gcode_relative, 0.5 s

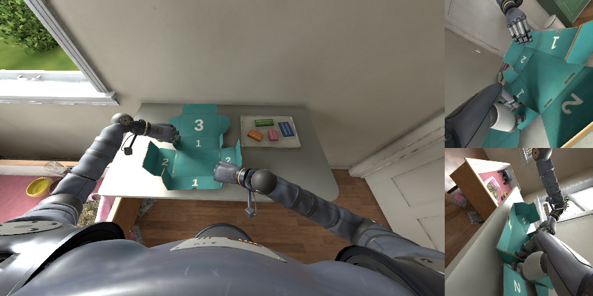R 370 28 905, 48 13 -87, 1 99 15, 0, tips 15 37 124, 22 49 125, 3 49 125, -13 48 122, -28 49 109. L 518 270 909, 34 -14 -93, 0 99 -15, 0, tips 16 -39 124, 22 -51 126, 5 -51 125, -14 -50 123, -27 -49 109. Base. Head 5 56. Camera 120 6 1482, 55 5 -83, 8 -100 0

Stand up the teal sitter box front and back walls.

T1 G91 G1 X18.4 Y2.2 Z-0.4 A-2.2 B19.2 C0.6 S0.3
T2 G91 G1 X-14.4 Y-2.3 Z0.5 A2.1 B-14.7 C0.6 S0.0
T2 M100 (ring) 0.8 2.7 -1.1
